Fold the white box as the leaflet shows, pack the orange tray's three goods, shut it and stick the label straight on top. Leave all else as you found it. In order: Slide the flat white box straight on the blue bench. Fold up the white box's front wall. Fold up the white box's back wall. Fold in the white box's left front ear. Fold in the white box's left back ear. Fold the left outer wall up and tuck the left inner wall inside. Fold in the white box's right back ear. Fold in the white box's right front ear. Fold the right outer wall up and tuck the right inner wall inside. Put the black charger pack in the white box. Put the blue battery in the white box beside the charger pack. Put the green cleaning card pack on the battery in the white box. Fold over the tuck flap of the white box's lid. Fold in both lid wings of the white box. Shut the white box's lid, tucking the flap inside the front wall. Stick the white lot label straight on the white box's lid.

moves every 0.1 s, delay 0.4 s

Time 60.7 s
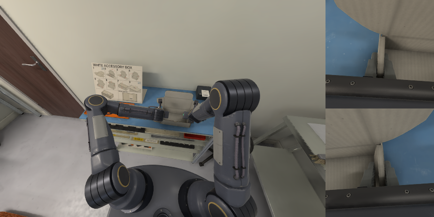C551 R552671368507584554598503482016e548552300 L501672379512576563598500482009e421601335 E508550

hold
hold
hold
R500505501505500499497
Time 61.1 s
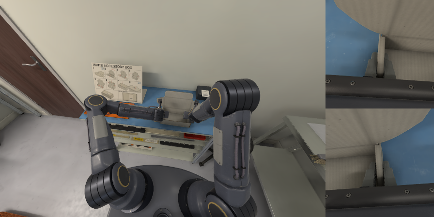C551 R552671368508584554598503482013e548552300 L501672379512576563598500482009e421601335 E508550

R500505501509500498500
R500505502511500498500
R500506503510500498509
R500508502508501497500
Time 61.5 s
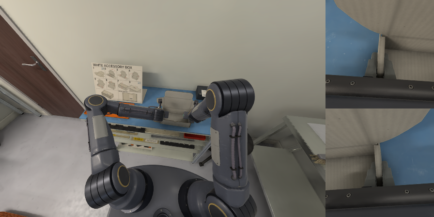C551 R553671368510584554598500482009e545552300 L501672379512576563598500482009e421601336 E508550

R500508501502500496509
R501510501500500495500
R501511502499501493500
R502512502498501492509
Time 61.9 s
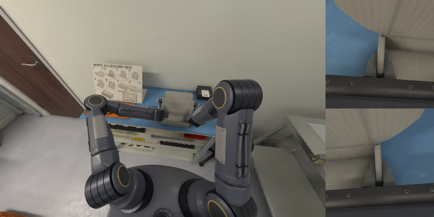C551 R553671369512576564598499482010e551554302 L501672378512576563598500482009e421601335 E508550

R502512503498501491509
R502512503499502493509
R501512503500502495509
R501511503500502496509
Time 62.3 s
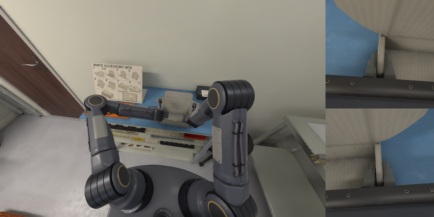C551 R553672370517575563598492483012e546555304 L501672379512576563598500482009e421601336 E508550

R501511503501501497509
hold
R501511503501501498509
R500510502501501498510 L501501500502501500540
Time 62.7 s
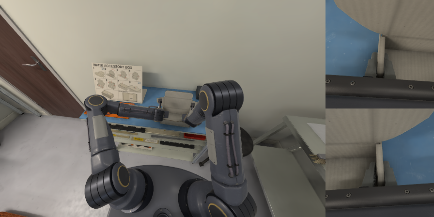C551 R554672370520576562598488483015e542556304 L501672379512576563598500482009e421601336 E508550

R500509501502501502500 L501501499502501500540
R498507501503501506500 L501500499502501500540
R498505500504501507500 L501500499502501500540
R499503500504501506500 L501500499502501500540
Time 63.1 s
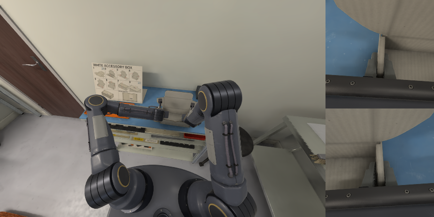C551 R554673369520576562598488483022e541556303 L501672379512576563598500482009e422601336 E508550

R500501499504501504492 L500500499501500500533
R500499499
R500497498503500501500 L500497499
R500493497501500501500 L500492498
